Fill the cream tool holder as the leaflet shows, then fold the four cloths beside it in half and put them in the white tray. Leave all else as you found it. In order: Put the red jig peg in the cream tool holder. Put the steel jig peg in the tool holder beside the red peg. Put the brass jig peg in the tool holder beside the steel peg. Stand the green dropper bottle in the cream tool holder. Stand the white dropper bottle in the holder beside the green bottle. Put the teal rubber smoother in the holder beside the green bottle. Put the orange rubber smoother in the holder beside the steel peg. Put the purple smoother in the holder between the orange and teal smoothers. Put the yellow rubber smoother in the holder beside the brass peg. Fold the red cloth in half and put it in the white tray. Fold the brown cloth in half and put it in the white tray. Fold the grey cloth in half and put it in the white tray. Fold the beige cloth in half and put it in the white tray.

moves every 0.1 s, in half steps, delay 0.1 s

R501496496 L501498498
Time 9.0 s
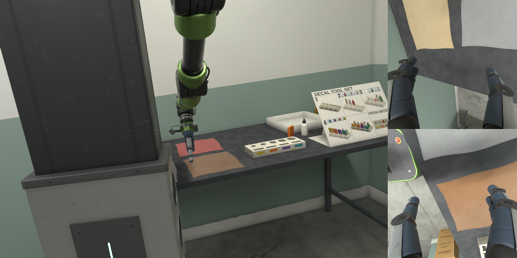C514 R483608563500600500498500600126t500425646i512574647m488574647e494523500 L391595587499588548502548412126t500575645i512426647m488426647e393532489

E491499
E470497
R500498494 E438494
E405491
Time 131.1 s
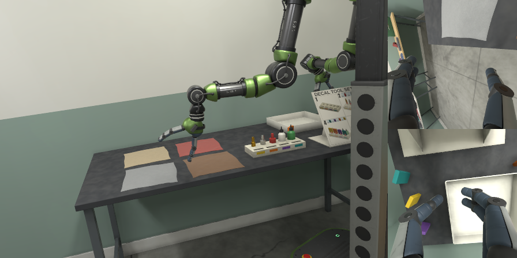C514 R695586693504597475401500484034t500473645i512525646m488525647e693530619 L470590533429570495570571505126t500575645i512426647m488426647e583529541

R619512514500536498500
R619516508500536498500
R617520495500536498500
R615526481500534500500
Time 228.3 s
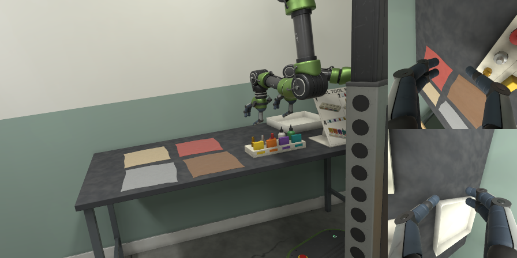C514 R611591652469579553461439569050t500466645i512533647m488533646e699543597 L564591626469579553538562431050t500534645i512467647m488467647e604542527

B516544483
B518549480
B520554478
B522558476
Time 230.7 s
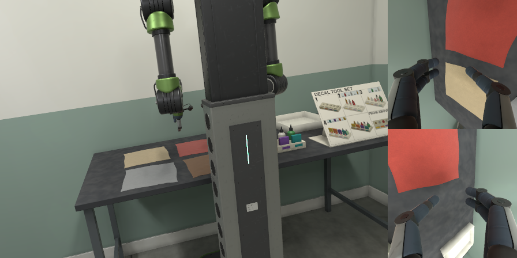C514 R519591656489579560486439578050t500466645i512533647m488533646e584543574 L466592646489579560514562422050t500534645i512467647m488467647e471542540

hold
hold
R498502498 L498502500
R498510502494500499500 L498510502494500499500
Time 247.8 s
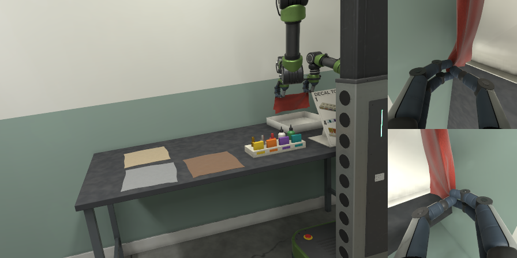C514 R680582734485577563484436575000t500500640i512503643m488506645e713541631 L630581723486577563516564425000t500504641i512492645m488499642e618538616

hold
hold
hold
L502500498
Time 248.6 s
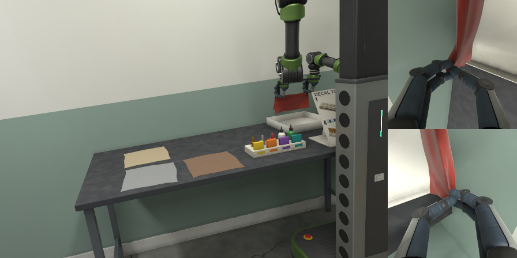C514 R680581734485577563484436575000t500500640i512503643m488506645e713539631 L629581723486577563516564425000t500504641i512492645m488499642e618537616

Re500458498 Le500458500
Re500458500 Le500458500
R500498498e500464500 Le500462502
Re500472500 L498498498e500470502
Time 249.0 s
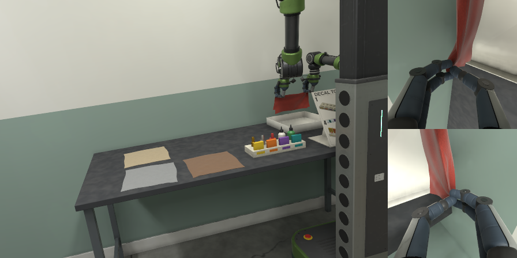C514 R680582734486577563484436575000t500500640i512503643m488506645e713532631 L630581723486577563516564425000t500504641i512492645m488499642e618530616

Le500482502
R499498496
hold
hold
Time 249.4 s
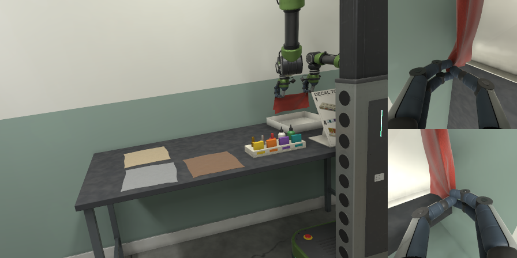C514 R680582734486577563484436575000t500500640i512503643m488506645e713529631 L629582723486577563516564425000t500504641i512492645m488499642e618526616

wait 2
R498504502 L498504502
R495510509 L497510507
R494518515 L494518513
R493524519498500498500 L493524517498500500500
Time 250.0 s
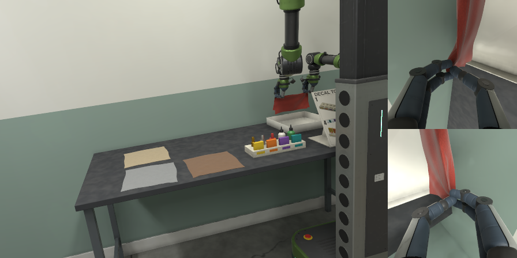C514 R680583735485577563484436575000t500500640i512503643m488506645e713529631 L629583724486576563516564425000t500504641i512492645m488499642e618526616

R489528522 L489528522498500498500
R490530524498500498500 L490530524498500498500
R490532524 L488532524498500498500
R490532524498500500500 L490532526
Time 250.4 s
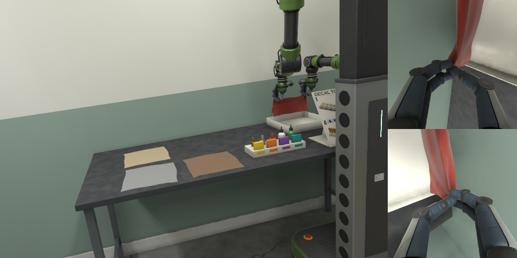C514 R678588740486577562483437576000t500500640i512503643m488506645e711527636 L627588728486577562517563424000t500504641i512492645m488499642e618524621

R490532524498500500500 L490532524498500500500
R490532524498500498500 L490532524498500500500
R491534522498500498500 L491536520498500498500
R492538515496500499500 L492538515498500498500
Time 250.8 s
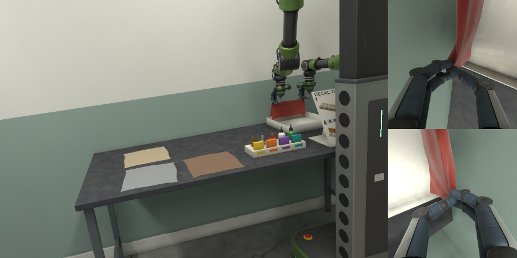C514 R676594744487578561483438576000t500500640i512503643m488506645e709525642 L626594733486578561517562424000t500504641i512492645m488499642e618522627

R495540507 L495540507496500499500
R498540498 L498542498
R502540488496500499500 L500540490496500499500
R505538481 L503538481496500499500
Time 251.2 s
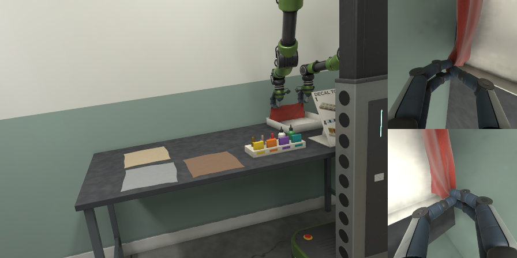C514 R676602746487580559483439578000t500500640i512503643m488506645e707523647 L625602734487580559517561422000t500504641i512492645m488499642e618519633

R506534477496500499500 L506534475496500499500
R505534471494500499500 L507532470496500499500
R507530468494500499500 L507532466494500499500
R507530466494500499500 L507530466494500499500
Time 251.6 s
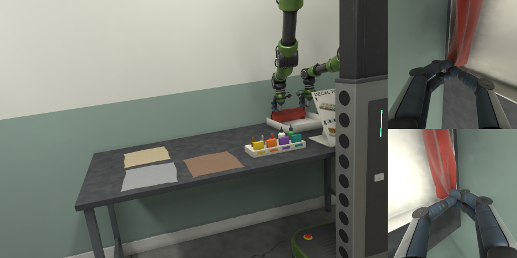C514 R676608742487582557482442580000t500500640i512503643m488507645e707523647 L626608730487581557518558421000t500504641i512492645m488499642e619518633

R507530466494500499500 L507530466494500499500
R506530464494500499500 L507530466494500499500
R508530464494500499500 L506530464494500499500
R509528466494500499500 L506528464494500499500
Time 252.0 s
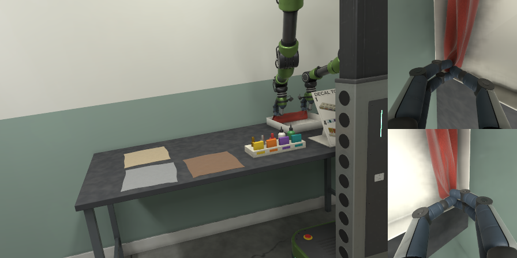C514 R678614736488584553482445582000t500500640i512503643m488507645e708523645 L627614725488583554518555419000t500504641i512492645m488499642e619519632

R507528466496500499500 L508528464493500497500
R507528466496500499500 L509528466
R508528464496500499500 L507526466496500499500
R508524462496500499500 L506524463496500499500
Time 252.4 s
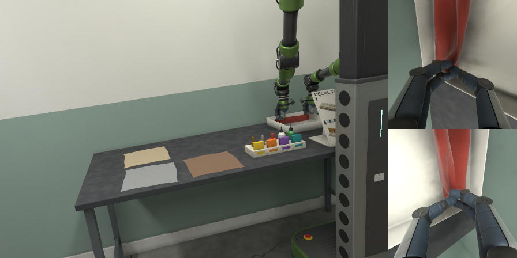C514 R679619731489585551482448583000t500500640i512503643m488507645e708524643 L628619719489585551519552417000t500504641i512492645m488499642e619520631

R510520460496500499500 L508520460
R509514458 L509516456
R510512460 L509512458
R508508464 L508508462
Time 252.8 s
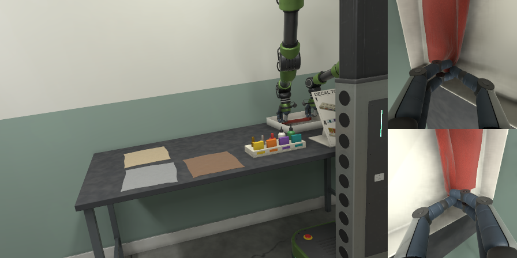C514 R681623724489587549481450584000t500500640i512503643m488507645e709526639 L630623713489586549519550416000t500504641i512492645m488499642e619522627

R505506471 L505504471
R503502479 L505504479
R502502486 L502502488
hold
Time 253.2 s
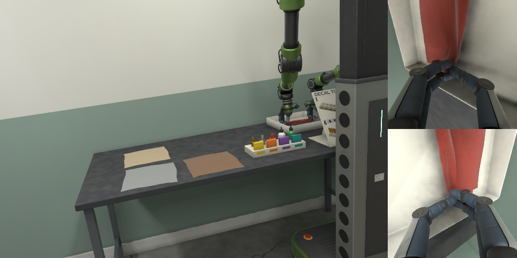C514 R681624719489587549481450584000t500500640i512503643m488507645e711527635 L631624708489586549519550416000t500504641i512492645m488499642e619524621

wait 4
L498498498
hold
L498498498
hold
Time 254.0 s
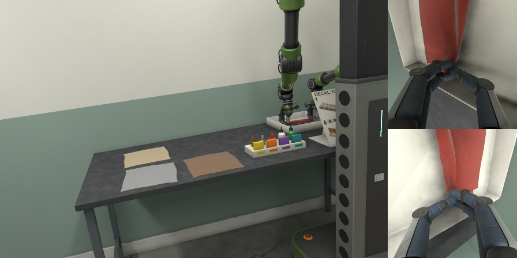C514 R682624719489587549481450584000t500500640i512503643m488507645e711528634 L631624707489586549519550416000t500504641i512492645m488499642e619524621

hold
Rt500512493i500490495m500486493 Lt500486492i500515493m500508496
Rt500503499i500497499m500493497 Lt500494498i500508498m500501500
Rt500490504i500507502m500504501 Lt500507503i500498501m500491503
Rt500486505i500510503m500507502 L499498496t500510504i500495502m500488504
R501498496t500484504i500511502m500511502 Lt500515504i500490502m500487503
Rm500508501 L501498496i500492501
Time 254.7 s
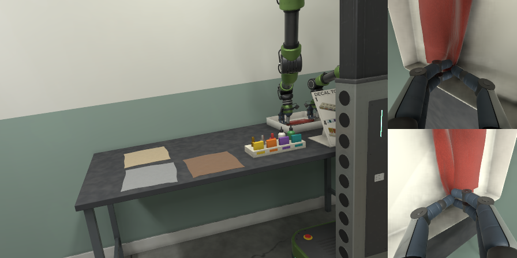C514 R682624719489587549481450584000t500492643i512508645m488509645e711528634 L631624707489586549519550416001t500509644i512490646m488492645e619525620

Rt500495501 L501498496t500505500i500496500
Rt500497501 Li500499500
Rt500497500i500504500m500503500 Lt500502500i500497500m500497500
R499498496 L499498496t500502500
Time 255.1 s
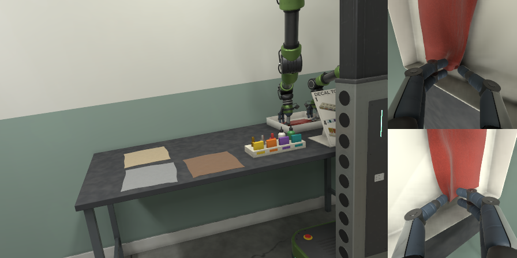C514 R682624718489587549481450584017t500482645i512516646m488516646e711528634 L631624707489586549519550416018t500519645i512483646m488483647e619525620

R501498494t500495500i500506500m500505500 Lt500505500i500495500m500495500
L501500494
Rt500495500i500506500m500506500 Lt500505500i500494500m500494500
R501498496 Li500496500
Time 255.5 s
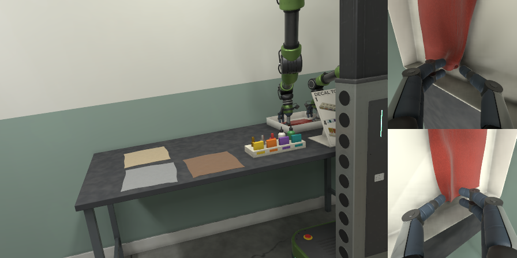C514 R682624718489587549481450584026t500478645i512521646m488521646e712528633 L631624707489586549519550416026t500523645i512479647m488479647e619525620

L499498496
R499500496
hold
L500498498
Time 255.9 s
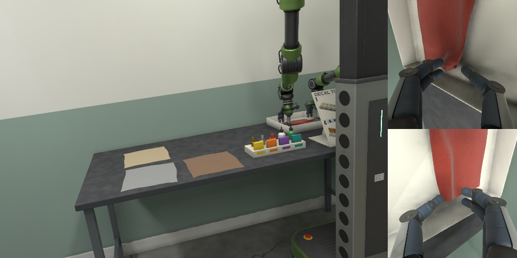C514 R682624718489587549481450584033t500474645i512525646m488525646e712528633 L631624706489586549519550416033t500526646i512475647m488475647e619525619

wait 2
R501480496t500499500m500501500 L501482496t500501500i500499500m500499500
R501462494502500500500t500498500i500502500m500502500 L501462494t500502500i500498500m500498500
R498440488t500498500 L498442488502500502500t500502500
R493428481504500501500t500497500i500502500m500502500 L493428481t500503500i500497500m500498500
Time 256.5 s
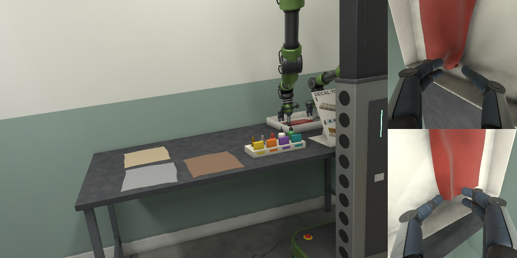C514 R682622717489586549481450584035t500474645i512526646m488526646e712529631 L631622706489586549519550416035t500527646i512474647m488474647e618526617

R482422466504500501500t500498500 L484424466504502501500t500502500i500498500
R472424452506500501500t500498500i500502500m500502500 L474422454506502501500t500502500i500498500m500498500
R464426443506500501500 L464426443506500501500
R460430440506500501500t500498500i500502500m500502500 L460428440507500503500t500502500i500498500m500498500
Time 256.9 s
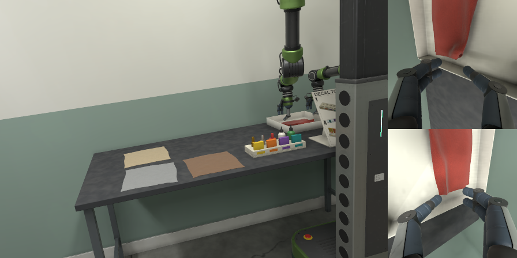C514 R679609713489585551482448583039t500471645i512528646m488528647e715530622 L629609701489585551518552417040t500529646i512472647m488472647e616529606

R459430438507500503500 L457432438507500503500
R459432438507500503500t500498500i500502500m500502500 L460434440507500503500t500502500i500498500m500498500
R464438441507500503500 L462438443506500501500t500501500
R467446449506500501500 L467444449506500501500
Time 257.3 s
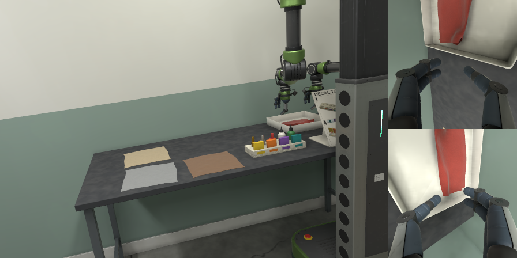C514 R672597702488583555482444581043t500469645i512530646m488530647e719531612 L622597691488583554518556419044t500531646i512470647m488470647e613531590

R475458460 L473456460
R481468471504500501500 L481468471504500501500
R491482481 L489482484502500502500
R495490493
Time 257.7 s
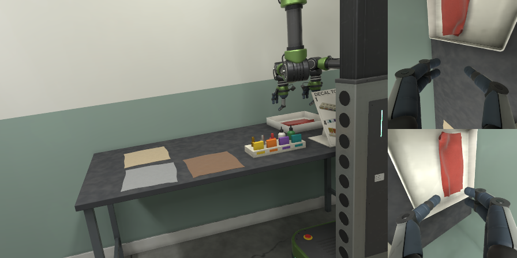C514 R668589695488581557482442579045t500468645i512531646m488530647e722531607 L617588684488581557517558420045t500532646i512469647m488470647e612531580

L499496496
hold
hold
hold
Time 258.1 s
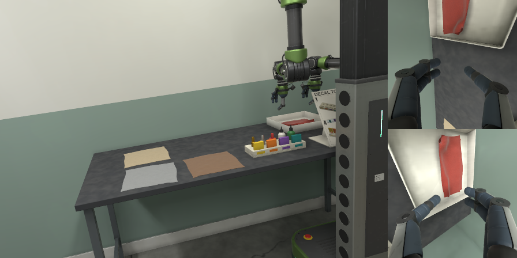C514 R667587694487581558483441579045t500468645i512531646m488530647e723531607 L616587683488581557517558421045t500532646i512469647m488469647e612531579

B499504500
B497509500
B494516500
R495498495 B491522500
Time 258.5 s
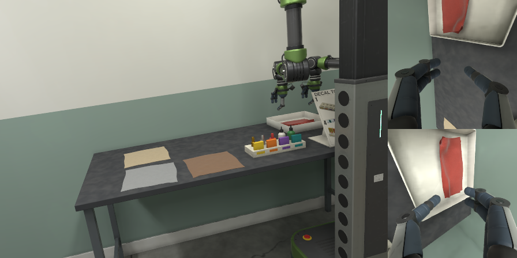C514 R665588693487581557483441579045t500468645i512531646m488530647e721531606 L615587682487581557517558421045t500532646i512469647m488469647e610531578

B488529500
B486535500
B484540500
B483545501
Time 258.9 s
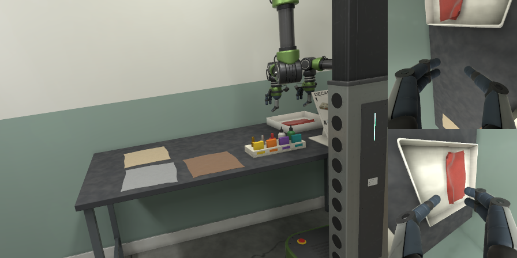C514 R653587685487581558483441579045t500468645i512531646m488530647e711531599 L602587674487581557517558421045t500532646i512469647m488469647e600531571

B481550501
B479554500
B477558500
B476562500
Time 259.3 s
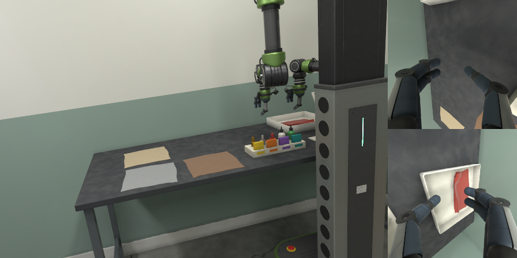C514 R634588672487581557483441579045t500468645i512531646m488530647e692531587 L583587661487581557517558421045t500532646i512469647m488469647e581531559

B475564501
B474566500
B473568500
B473569500
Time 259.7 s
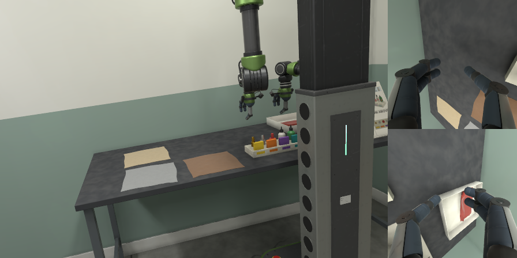C514 R609587655487581558483441579045t500468645i512531646m488530647e668531570 L558587644487581557517558421045t500532646i512469647m488469647e557531542

B473569501
B473568501
B473567501
B474566500
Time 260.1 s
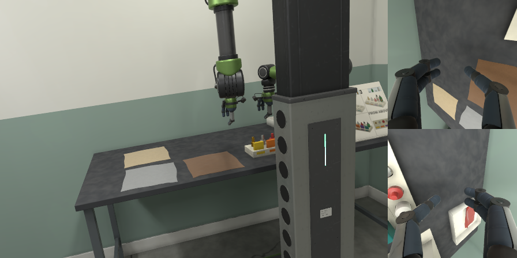C514 R582588637487581557482441579045t500468645i512531646m488530647e642531553 L531587626487581557517558421045t500532646i512469647m488469647e531531524

B475564500
B477561500
B478557501
B479553500
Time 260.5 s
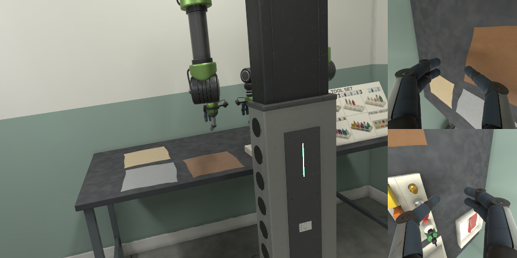C514 R558587621487581558482441579045t500468645i512531646m488530647e617531536 L507587610487581557517558421045t500532646i512469647m488469647e506531508

B481548500
B483544500
B485539501
B487533500
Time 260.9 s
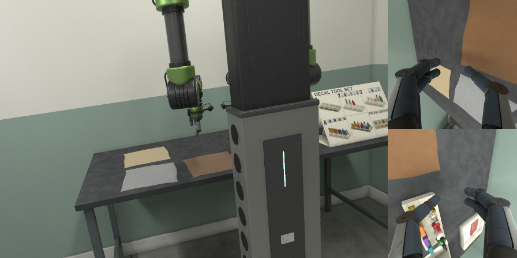C514 R540587609487581558482441579045t500468645i512531646m488530647e598531523 L489587597487581557517558421045t500532646i512469647m488469647e487531495

R504500499 B490526500
B492520500
B494514500
B497508500
